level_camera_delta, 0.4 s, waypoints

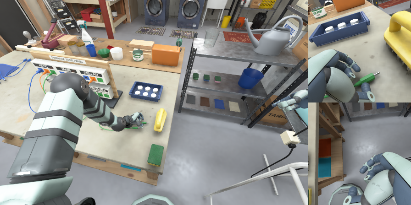R 397 330 271, -81 58 -6, 47 72 51, 20, tips 14 17 90, 14 62 91, 5 37 63, -8 34 55. L -66 666 421, 54 84 1, 2 0 -100, 16, tips 14 -20 90, 14 -59 92, 5 -37 63, -8 -34 56. Base. Head 10 49. Camera 678, 0 75 66, 100 0 0

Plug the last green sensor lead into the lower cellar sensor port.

R500500500500500500501t500500500i500500500m500500500r500500500 L500515500500500500499t500500500i500500500m500500500r500500499 B500500500
